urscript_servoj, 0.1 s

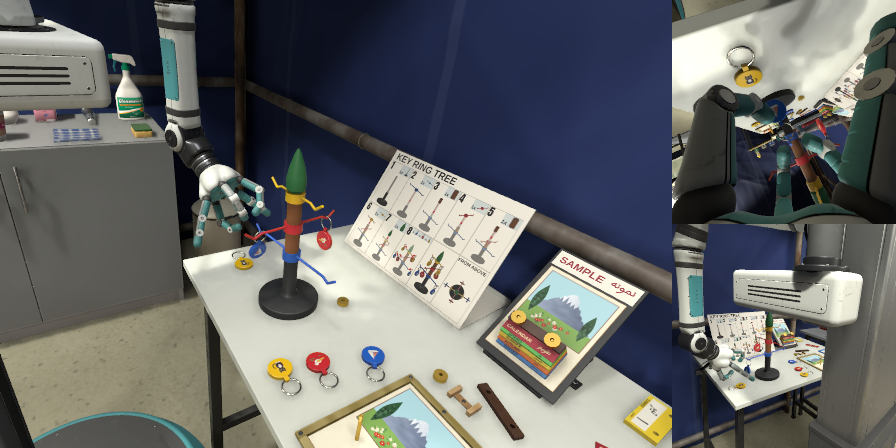R joints -35 72 107 110 -52 -4, 438 43 860, 22 -75 -62, 22 -58 78, 44, tips 0 -30 132, 112 -36 130, 18 24 132, -18 24 132, -112 -37 130. Torso joints 879. Base. Camera 35 -673 1291, 62 64 -45, 76 -64 11
servoj([-0.6185, 1.2493, 1.8699, 1.9201, -0.9058, -0.0733])
rq_move(184)
set_thumb([0.000, -0.030, 0.132])
set_index([0.112, -0.036, 0.130])
set_middle([0.018, 0.024, 0.132])
set_ring([-0.018, 0.024, 0.132])
set_little([-0.112, -0.037, 0.130])
set_torso([0.879])
set_base([0.000, 0.000, 0.0000])

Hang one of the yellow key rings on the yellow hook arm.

servoj([-0.6033, 1.1836, 1.9894, 1.6741, -0.7774, -0.0298])
rq_move(195)
set_thumb([0.000, -0.028, 0.131])
set_index([0.111, -0.036, 0.130])
set_middle([0.015, 0.022, 0.132])
set_ring([-0.016, 0.022, 0.131])
set_little([-0.111, -0.036, 0.130])
set_base([0.000, 0.000, 0.0001])
